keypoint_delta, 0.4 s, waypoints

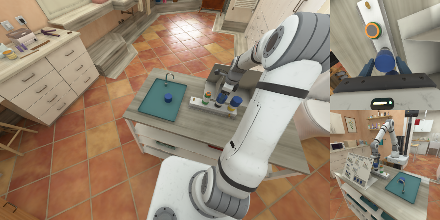R 355 568 508, 0 100 -1, 53 1 85, 64. Camera 1551, 0 81 58, 100 0 0

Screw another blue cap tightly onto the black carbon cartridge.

R500500500519501505481500495
